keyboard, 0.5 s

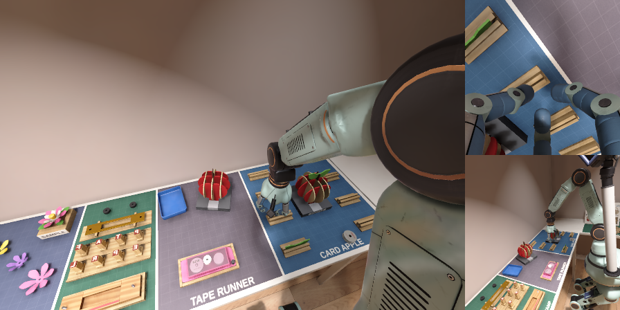R 135 567 344, 1 100 1, -64 0 77, 21, tips 0 -19 147, 17 9 147, -16 9 147. Base. Camera 689, 0 68 74, 100 0 0

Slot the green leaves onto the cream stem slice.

> d90 f37 s55 e18 j1
